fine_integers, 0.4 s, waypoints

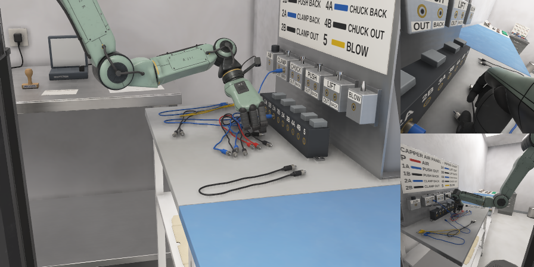R 633 -2 22, 25 2 -97, 5 -100 0, 11, tips 22 35 129, 23 77 131, 8 53 90, -14 48 80. Base. Camera 219 -1326 477, 17 93 -32, 98 -18 -1
63310,-167,2235,-31058,-837,-3917,1087,2243,3508,12877,2347,7729,13055,828,5281,8996,-1354,4842,8001,0,0,0

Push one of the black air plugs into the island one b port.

63305,1387,1878,-30940,6947,-3818,1116,2235,3531,12875,2378,7667,13026,827,5287,9012,-1356,4841,8012,-9,0,4
